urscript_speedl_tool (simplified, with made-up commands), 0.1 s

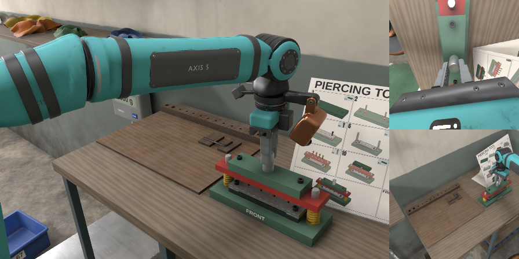R 139 421 687, 0 100 0, 53 0 85, 24. Base. Camera 572, -3 45 89, 100 6 0

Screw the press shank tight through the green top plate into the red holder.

speedl(in_tool([0.000, 0.000, 0.000, 0.00, 0.01, 2.11]), a=5)
rq_move(255)
set_base([0.000, 0.000, 0.00])
